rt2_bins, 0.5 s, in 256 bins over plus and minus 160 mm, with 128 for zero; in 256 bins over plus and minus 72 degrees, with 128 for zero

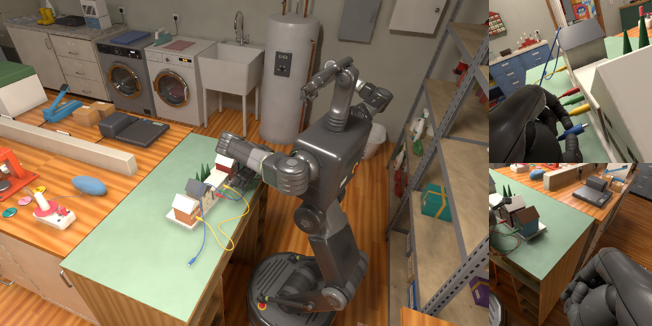R 329 -475 1133, -21 36 -91, 87 50 0, 0, tips 21 44 80, 18 48 125, 6 44 74, -10 40 66, -23 39 60. L 373 81 899, 30 39 -87, 19 -92 -34, 0, tips 18 -35 106, 19 -55 108, 7 -45 62, -10 -43 56, -22 -42 51. Base. Camera -291 849 1865, 48 -61 -63, -78 -63 2

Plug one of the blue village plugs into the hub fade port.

0 128 128 128 128 128 128 255 128 128 128 128 128 128 128 128 128 128 128 128 128 128 128 133 129 129 128 129 128 255 128 128 128 128 128 128 128 128 128 128 128 128 128 128 128 128 128 128
